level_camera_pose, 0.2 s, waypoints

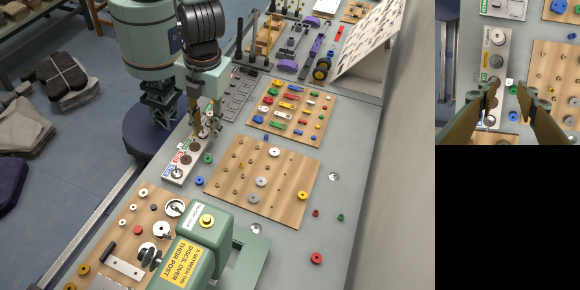R -36 704 656, 0 100 0, 90 0 -43, 42. Base. Camera 1590, 0 76 65, 100 0 0
R491676414500600500590500457042 B500500500

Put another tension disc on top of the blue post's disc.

R505678413500600500590500457042 B500501500
